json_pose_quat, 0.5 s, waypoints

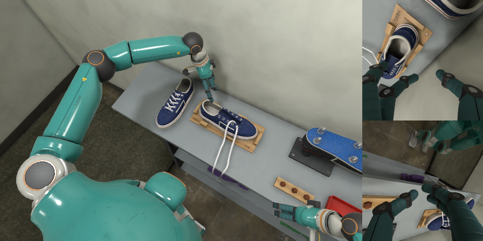R 305 -319 907, -4 46 -88, -40 81 44, 10, tips 0 -17 145, 12 6 145, -12 15 146. L 606 102 940, 13 -28 -95, 85 53 -4, 60, tips 0 34 145, 12 -72 147, -12 -15 146. Base. Camera 144 -131 1693, 31 31 -90, 54 -84 -10
{"right": {"position": [0.305, -0.319, 0.907], "rotation": [0.030, -0.202, 0.950, 0.238], "gripper": 0.010, "thumb": [0.000, -0.017, 0.145], "index": [0.012, 0.006, 0.145], "middle": [-0.012, 0.015, 0.146]}, "left": {"position": [0.606, 0.102, 0.940], "rotation": [0.127, 0.474, 0.866, -0.092], "gripper": 0.060, "thumb": [0.000, 0.034, 0.145], "index": [0.012, -0.072, 0.147], "middle": [-0.012, -0.015, 0.146]}, "base": [0.000, 0.000, 0.000]}

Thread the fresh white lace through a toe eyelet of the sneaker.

{"right": {"position": [0.304, -0.319, 0.906], "gripper": 0.019, "thumb": [0.000, -0.028, 0.145], "index": [0.012, -0.004, 0.140], "middle": [-0.012, 0.022, 0.146]}, "left": {"position": [0.606, 0.102, 0.941], "gripper": 0.061, "index": [0.012, -0.072, 0.146]}}
